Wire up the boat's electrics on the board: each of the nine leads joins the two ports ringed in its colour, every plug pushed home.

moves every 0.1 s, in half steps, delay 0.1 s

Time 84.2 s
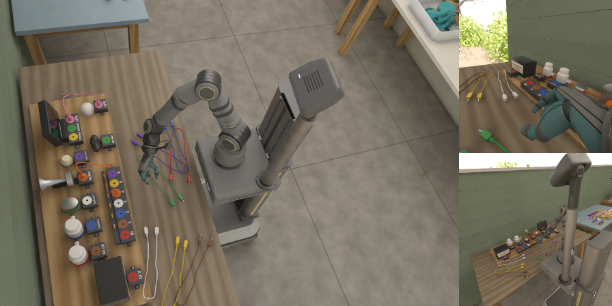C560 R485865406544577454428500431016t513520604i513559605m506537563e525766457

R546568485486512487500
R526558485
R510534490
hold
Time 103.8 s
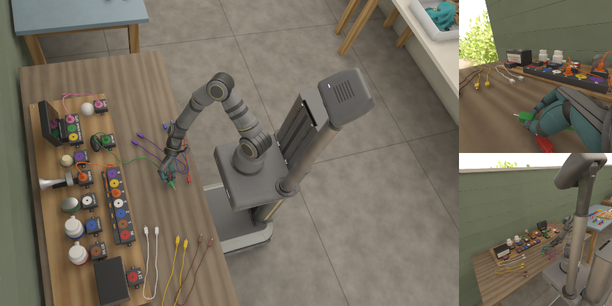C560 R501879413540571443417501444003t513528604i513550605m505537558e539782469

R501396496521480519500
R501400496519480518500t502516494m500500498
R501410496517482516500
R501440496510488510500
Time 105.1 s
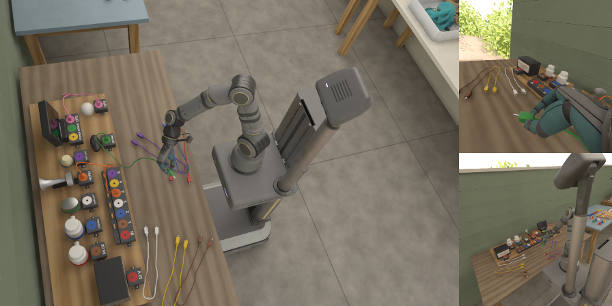C560 R497855414535586462427500431003t513529604i513551605m505538553e553760452

B541467500
B546463501
B549462501
B549462500
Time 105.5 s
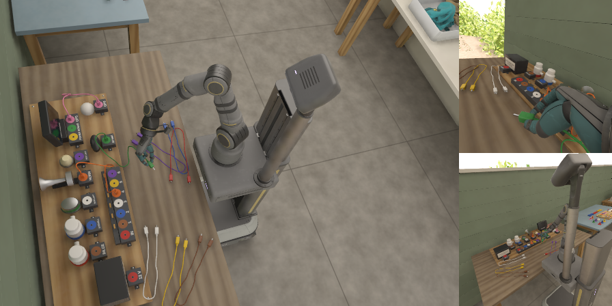C560 R475855422536586462428500431003t513529604i513551605m505538553e533760459

B546463500
B542467500
B535473500
B526479500
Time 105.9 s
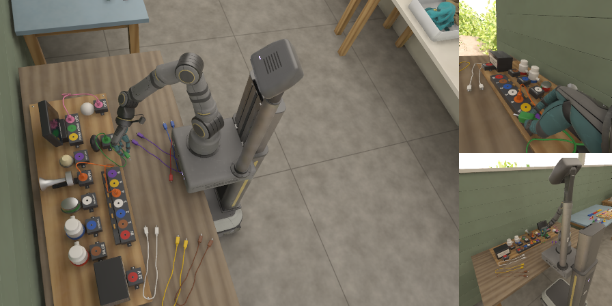C560 R451855431536585462428500431003t513529604i513551605m505538553e508760467

B516487500
hold
hold
hold
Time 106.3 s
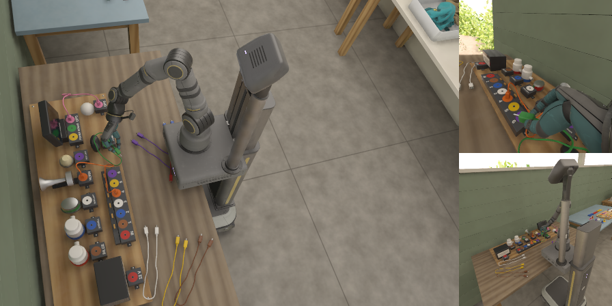C560 R444855433536585462428500431003t513529604i513551605m505538553e499760471

hold
hold
hold
hold
R483488511503498503500
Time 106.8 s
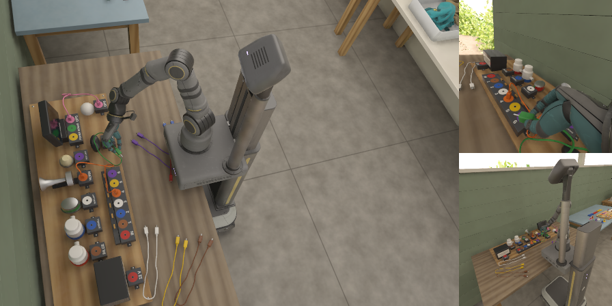C560 R444855433536586462428500431003t513529604i513551605m505538553e499760471

R465476521507494508500
R443460535518482520500
R428450542528470533500
R418444548536462543500
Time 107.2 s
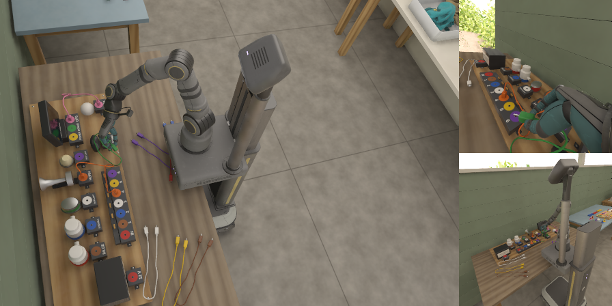C560 R439851436532589468431499428003t513529604i513551605m505538553e499760470

R415446551535460546500
R413454553532462550500
R412466557528462551500
R410482558525462555500
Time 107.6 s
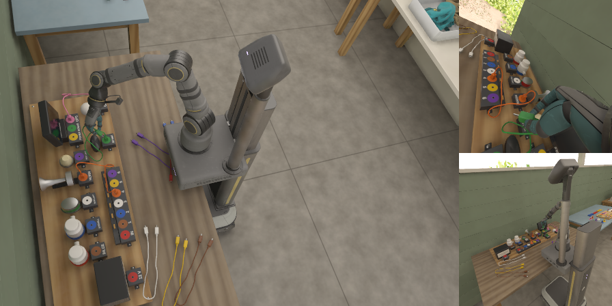C560 R423842447510599494451500413003t513529604i513551605m505538553e498761470

R409500560521460556500
R414522559518460557500
R418544556514462556500
R434572547510462557500
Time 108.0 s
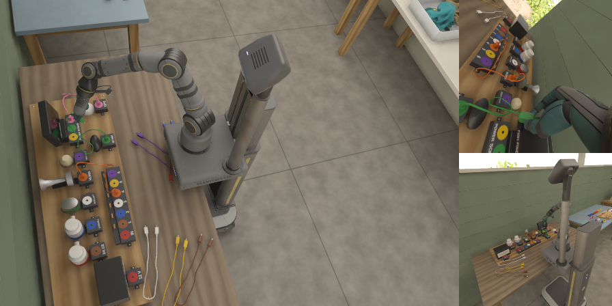C560 R405841458475597506475499403003t513529604i513551605m505538553e492765475

R449592538506462559500
R467602528503466554500
R477598520501472543500e486592591
R487580512500484527500e493582570
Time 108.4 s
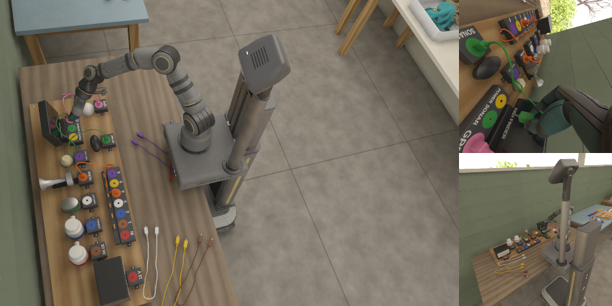C560 R393856465441581500499499400003t513529604i513551605m505538553e486778490

R490556506e496562546
R496530501501498504500
hold
hold
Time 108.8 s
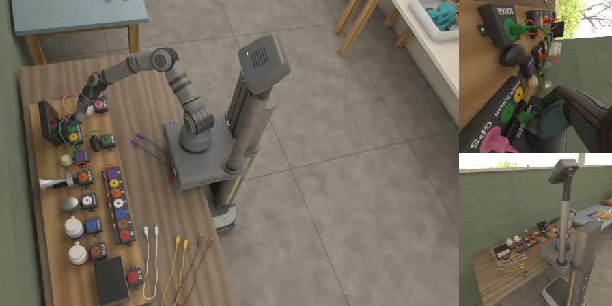C560 R391868467432574496506500400003t513529604i513551605m505538553e485790500

hold
hold
hold
Rt503516494i503483493
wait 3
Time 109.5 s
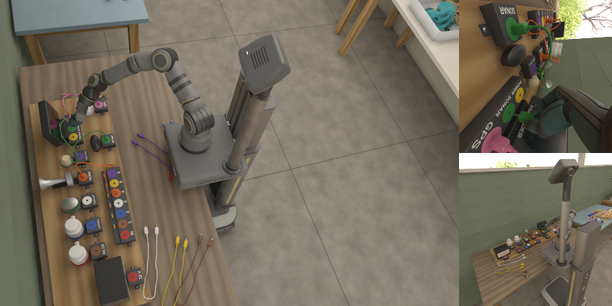C560 R391868467432573496507500400003t514528604i513550605m505538553e485790500

R500502498
R500506498
R500510498
R500512500e500516510
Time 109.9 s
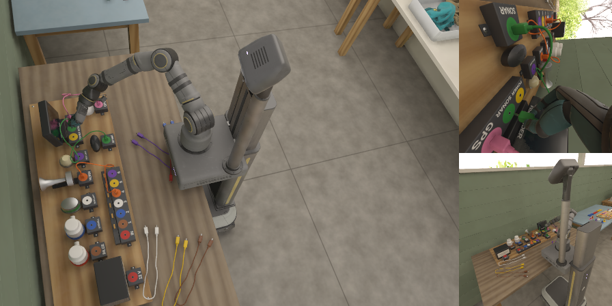C560 R391868467432573496507500400003t514528604i513550605m505538553e485791500

R498514500e501518513
R500512502e501518513
R498510500499500494500e495512503
R498506500500500480500e481498482
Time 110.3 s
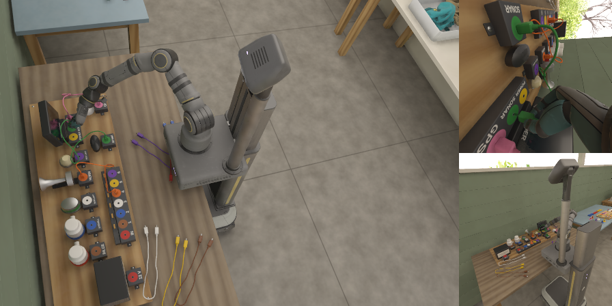C560 R391871467432573496507500400003t514528604i513550605m505538553e485793502

R496504499501500467500
R494500499503500460500
R494500499503500458500
R494502499505500458500
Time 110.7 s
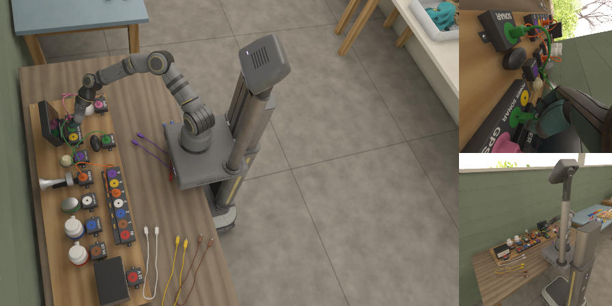C560 R391871467445584496507499400003t513528604i513550605m505538553e480792497

R494502501505500458500
R494502501503500458500
R496502499502500462500t502517494i503484494
R498502500503500476500
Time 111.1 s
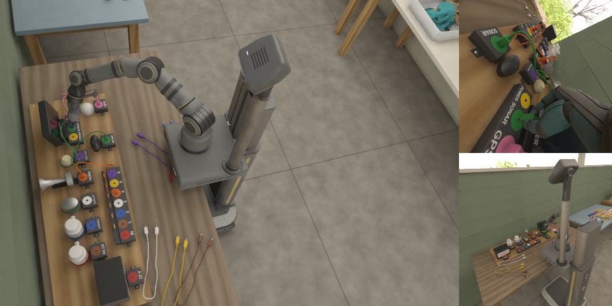C560 R391872467469595498507500400003t513528604i513550605m505538553e472795488

hold
hold
hold
hold
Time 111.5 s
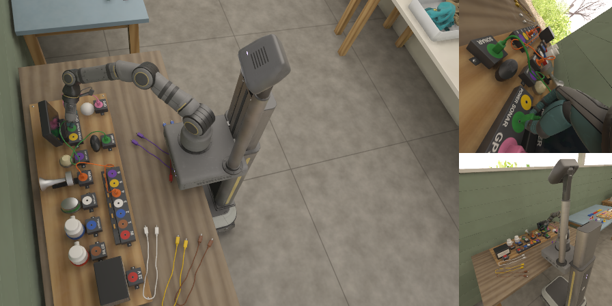C560 R391872467479598499507500400003t511529604i514550605m505538553e469798485

hold
hold
hold
hold
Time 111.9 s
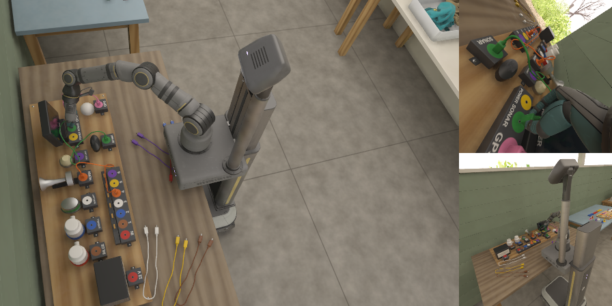C560 R391872467479598499507500400003t511529604i514550605m505538553e469798485

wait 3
R500510502496500499500t504520493i503480492
R499516504492500498500t505528487i505472486
R501520506490500498500t505529486i505471485
R503518507488500499500t506530485i506471484
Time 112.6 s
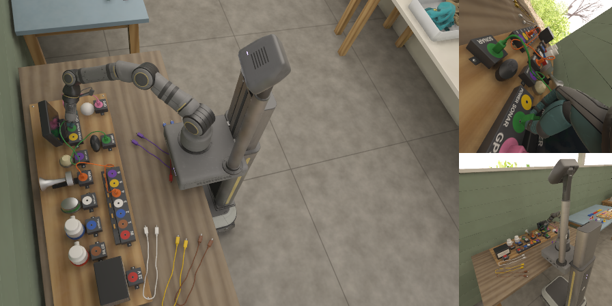C560 R391873467479598497507498400003t511529604i513550605m505538553e468800486

R505520503496500499500
R506522501502500498500
R502524502498500498500
R497524503490500498500
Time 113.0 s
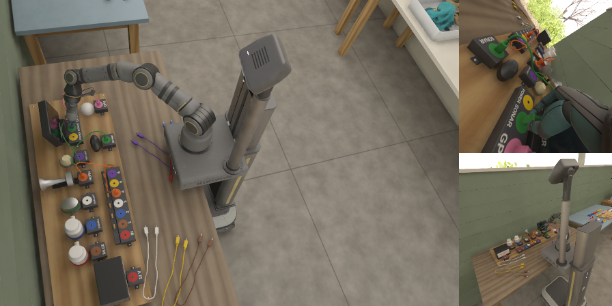C560 R391874467479598493507495400001t507530603i514550605m505538553e468801487

R495522503494500499500
R496516499506500499500
R499516496513500499500
R503516497
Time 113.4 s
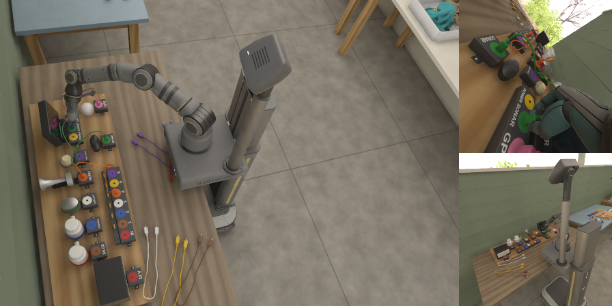C560 R391875467479598492507493400001t505530603i514549605m505538552e468802487

R500510498504500499500
R498504498
hold
R498504500
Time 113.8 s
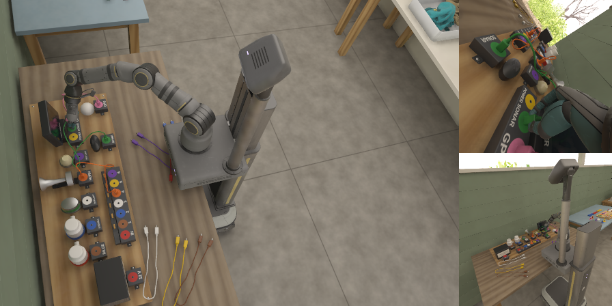C560 R391875467479598495506496400001t505530603i514549605m505538553e468801487

R498504500
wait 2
R498500498t510527488i504475487m500500501
R500496498t509513496i502488495m500500502
R502488498t507496500i499504500m500500505
R506474499t507490501i498510501m500499505
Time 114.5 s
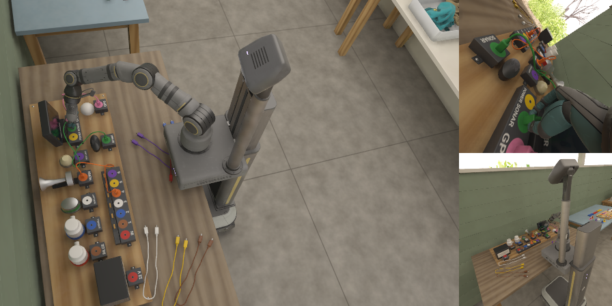C560 R391875467480598495506496400002t506529603i515549605m505538553e468801486

R512438501502494500500t507490501i497511501m500500506
R523408497502488498500t505491500i498510500
R540400478503478497500t502497500i500504500m500500503
R556414457501470496500t499500500i501500500m500500502
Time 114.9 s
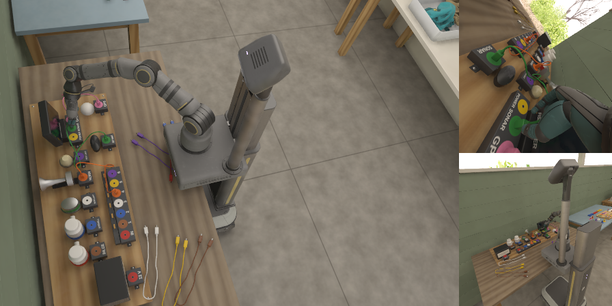C560 R393865467480598495510497401017t513519604i512559606m505537560e471795486

R570440433501464496500
R577464420501464494500t499501500i500499500m500500501
R579484411503464495500
R580496407503464495500m500499501
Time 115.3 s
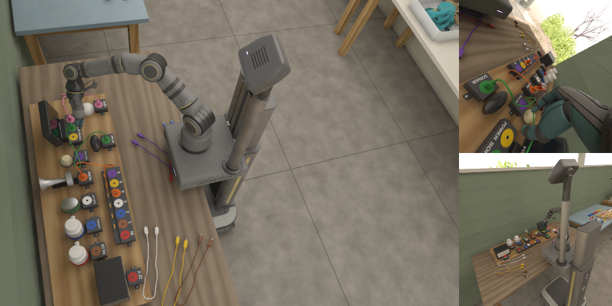C560 R405852457483598493530498405017t513519604i513560606m505537562e477783483

R580502407503464497500
R578504406503464495500
R578504404503464495500
R578506406503464497500
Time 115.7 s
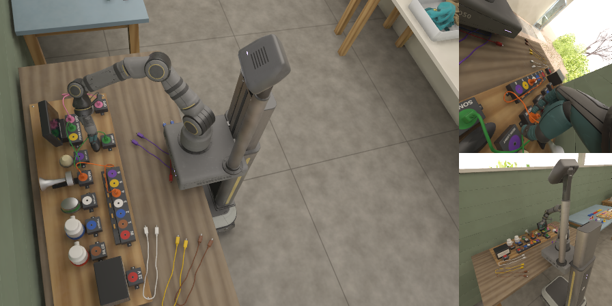C560 R422852437488599492553499415016t513519604i513560605m505536563e481774476

R580506405503464497500
R580504407503464497500
R578504406503464497500
R578504406503464497500
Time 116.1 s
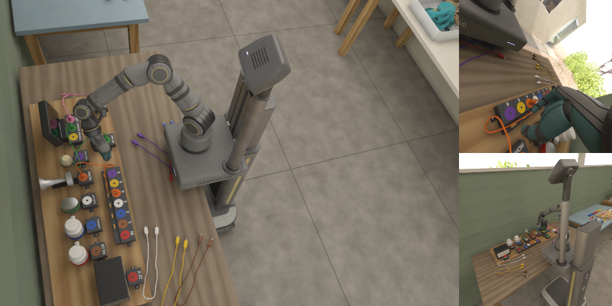C560 R435853422492599492569500428016t513519604i513560605m505536563e482771471

R578504406503466497500
R578504406505466497500
R578504406504464499500
R578504406504464499500
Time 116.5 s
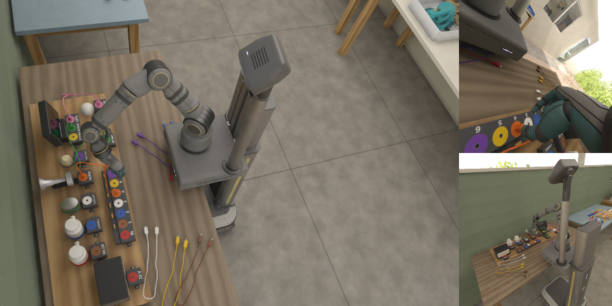C560 R450854404495600493584500445016t513519604i513560605m505536563e481770464

R580504407502464498500
R580504407502466498500
R578504406504466499500
R578504406504466499500
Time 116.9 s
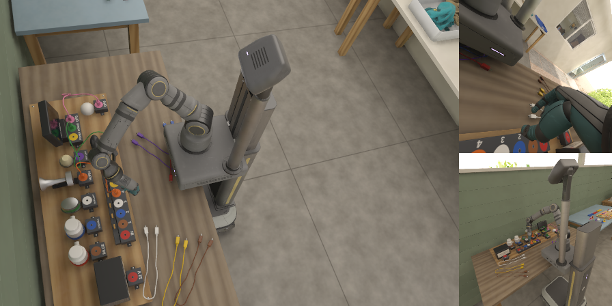C560 R467855384498600495595501469016t513519604i513560605m505536563e477773450

R578504406504464499500
R580508407502464498500
R577516408502466498500
R574530414504466499500
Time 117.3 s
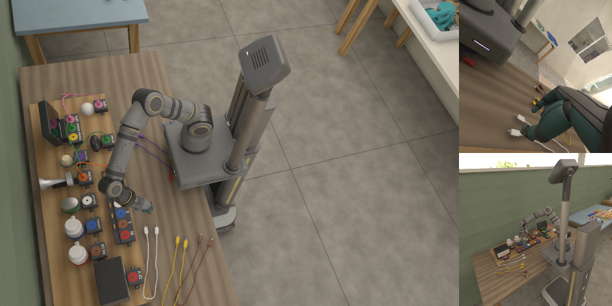C560 R481857366499600498600501492016t513519604i513560605m505536563e475780434

R560550431504468501500
R542568450502472500500
R522570474500480500500
R508560492
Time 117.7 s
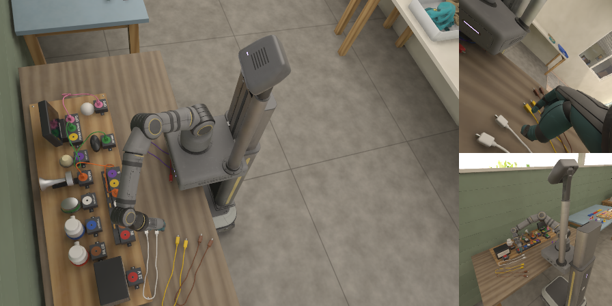C560 R492867354500600500599500511016t513519604i513560605m505536563e476792419

R502536500
hold
hold
hold
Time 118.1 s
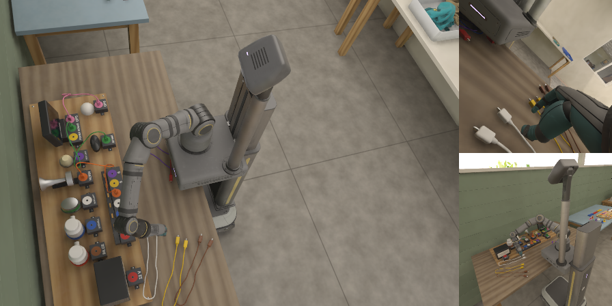C560 R492873353500600500599500514016t513519604i513560605m505536563e476794418

hold
hold
R497498503
R497498505
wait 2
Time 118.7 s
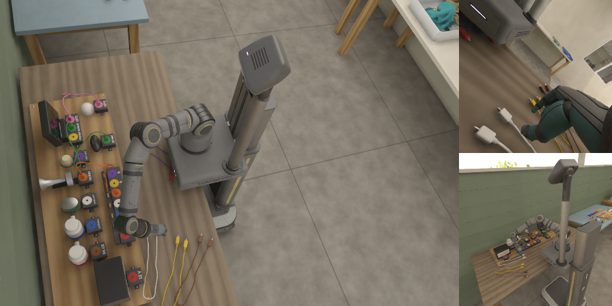C560 R492873354500600500599500514016t513519604i513560605m505536563e476794418

hold
R499516512500500502500
R499536522500502502500
R498556528500504502500
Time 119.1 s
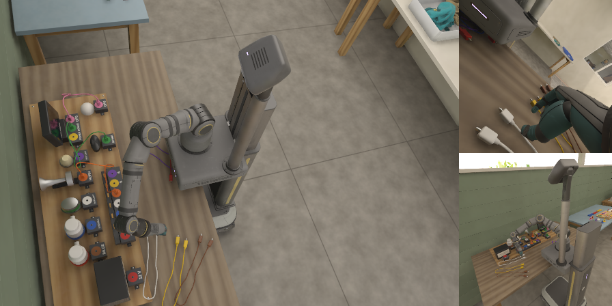C560 R492875355499600500599501514016t513519604i513560605m505536563e476794418

R496564528500506502500
R498554520
R498536510
R499518504
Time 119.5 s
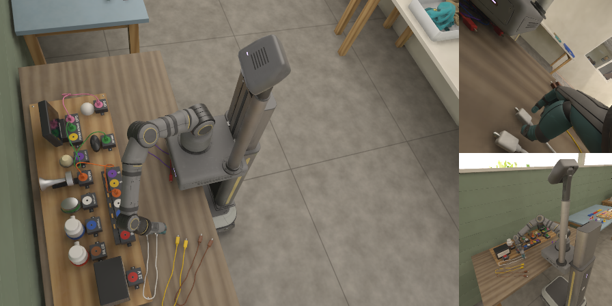C560 R492886359498600500599502511016t513519604i513560605m505536563e473797419

R500506502
hold
hold
R500496502t500504500i500495500
hold
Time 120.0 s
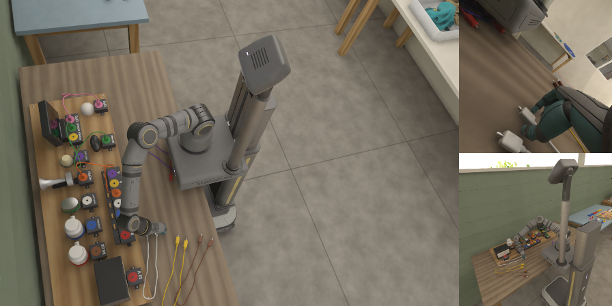C560 R492887359498600500599502511016t513519604i513560605m505536563e473798419

R498496502t500504500i500494500
Rt500504500i500494500
Ri500494500
Rt500503500i501494500
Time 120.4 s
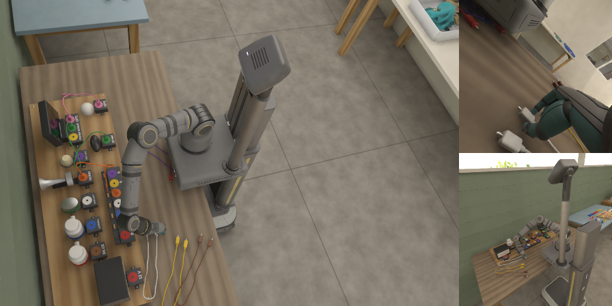C560 R492887359498600500599502511008t513524604i513553606m505536563e473798419

Rt500504500i501494500
Rt500502500i501496499
R500498502t500508497i501490496m500500498
Rt501514495i502485493m500500497
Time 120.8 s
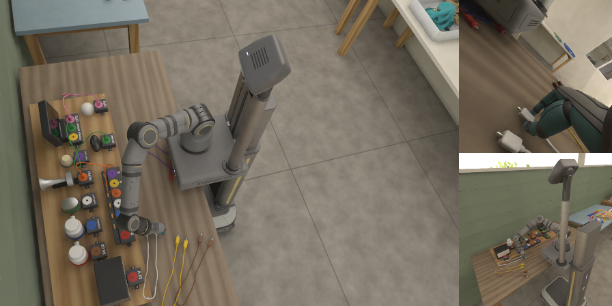C560 R492886359498600500599502511005t513525605i513549606m505536562e473797419

Rt502517494i503484493
R500496502t502518494m500500497
R500484502m500500497
R501470506504500501500
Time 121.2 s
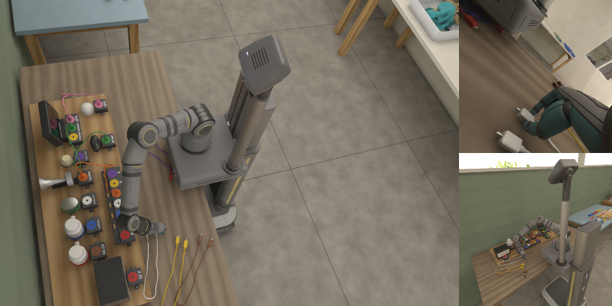C560 R492886359498600500599502511004t513526604i515548605m505536559e473797419

R502458527524500501500t503516495m500500497
R507456553546500504500
R508472575560502505500
R510496588562502505500m500500498
